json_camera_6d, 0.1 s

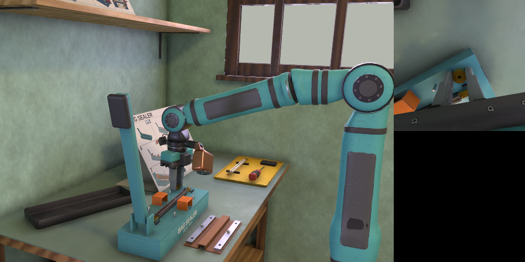R -67 179 1214, -4 98 21, 60 -15 78, 22. Camera 1305, 3 -98 -21
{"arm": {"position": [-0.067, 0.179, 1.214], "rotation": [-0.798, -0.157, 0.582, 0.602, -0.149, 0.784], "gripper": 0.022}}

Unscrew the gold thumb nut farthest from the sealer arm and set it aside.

{"arm": {"position": [-0.067, 0.179, 1.214], "rotation": [-0.797, -0.157, 0.583, 0.603, -0.149, 0.784], "gripper": 0.033}}
